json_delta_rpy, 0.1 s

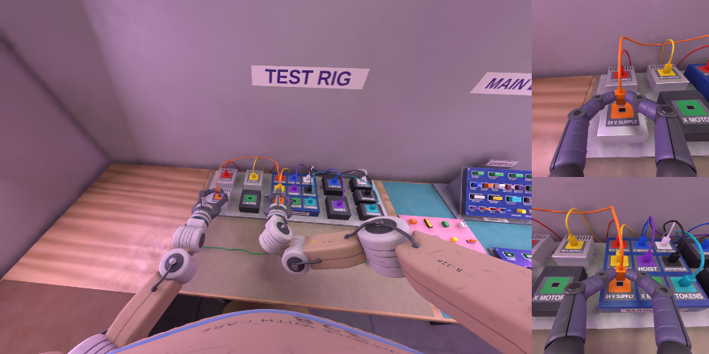R 495 -50 897, 89 -11 -45, -12 -99 0, 10, tips 0 -13 145, 0 13 146. L 513 192 898, 94 -7 -33, -8 -100 -2, 10, tips 0 14 145, 0 -13 146. Base. Head 0 48. Camera 95 1 1450, 67 0 -75, 0 -100 0

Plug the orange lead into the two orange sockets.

{"right": {"position": {"x": 0.0, "y": 0.0, "z": -4.4}, "rotation": {"roll": 0.2, "pitch": 0.0, "yaw": 0.0}, "grip": 0.00}, "left": {"position": {"x": -0.1, "y": -0.3, "z": -4.2}, "rotation": {"roll": -0.3, "pitch": 0.0, "yaw": 0.0}, "grip": 0.00}}
